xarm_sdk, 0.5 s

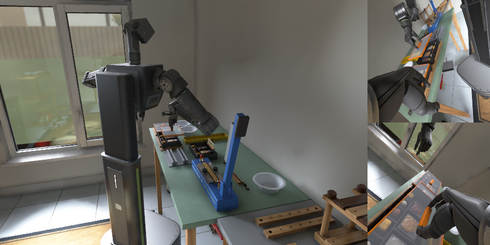R 324 -50 113, -2 1 -100, 71 71 0, 30, tips 13 10 105, 12 67 105, 5 37 53, -9 36 47, -18 35 43. L 365 266 114, 0 1 -100, -2 100 1, 24, tips 12 -14 104, 12 -65 106, 5 -36 63, -9 -34 55, -18 -33 50. Base. Camera -903 -905 652, 81 50 -32, 52 -86 -2
right.set_servo_cartesian([324.1, -49.9, 113.1, -179.9, -1.2, 134.9])
right.set_gripper_position(314)
right.move_thumb(12.9, 10.0, 104.6)
right.move_index(12.4, 67.3, 105.5)
right.move_middle(5.4, 37.5, 53.1)
right.move_ring(-8.6, 35.8, 47.2)
right.move_little(-18.2, 34.9, 42.5)
left.set_servo_cartesian([365.3, 266.1, 114.2, 179.5, -0.1, -178.9])
left.set_gripper_position(254)
left.move_thumb(12.3, -13.7, 104.2)
left.move_index(12.2, -64.6, 105.6)
left.move_middle(5.4, -36.3, 62.7)
left.move_ring(-8.5, -33.7, 55.1)
left.move_little(-18.2, -32.9, 49.7)
base.move(0.0, 0.0, 0.0)

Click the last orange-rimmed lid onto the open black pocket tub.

right.set_servo_cartesian([410.5, -143.7, 126.5, -179.9, -1.2, 134.9])
right.set_gripper_position(156)
right.move_thumb(13.6, 25.3, 102.7)
right.move_index(13.9, 51.5, 103.3)
right.move_middle(5.4, 37.0, 53.8)
right.move_ring(-8.9, 35.2, 47.1)
right.move_little(-17.8, 34.4, 42.8)
left.set_servo_cartesian([322.8, 135.1, 96.4, 179.8, -0.2, -200.5])
left.set_gripper_position(252)
left.move_thumb(12.4, -13.6, 104.2)
left.move_index(12.2, -63.8, 105.6)
left.move_ring(-8.6, -34.4, 55.2)
left.move_little(-18.0, -33.0, 49.7)
base.move(0.2, 0.0, 0.0)
